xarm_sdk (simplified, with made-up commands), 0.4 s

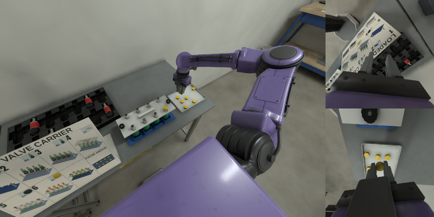R 468 -405 128, -4 -2 -100, 97 24 -4, 23. L 461 420 330, 0 0 -100, 83 56 0, 36. Base. Head -33 56. Camera 110 -39 668, 47 -30 -83, -54 -84 0
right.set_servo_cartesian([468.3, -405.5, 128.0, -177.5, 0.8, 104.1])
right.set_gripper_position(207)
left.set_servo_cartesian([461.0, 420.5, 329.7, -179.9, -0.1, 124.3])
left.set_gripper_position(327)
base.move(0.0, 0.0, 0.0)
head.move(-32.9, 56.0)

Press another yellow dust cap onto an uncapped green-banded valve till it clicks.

right.set_servo_cartesian([481.4, -284.6, 187.5, -179.3, 0.0, 123.2])
right.set_gripper_position(3)
left.set_servo_cartesian([461.0, 420.6, 329.8, -179.9, 0.0, 124.3])
base.move(-0.1, 0.0, 0.0)
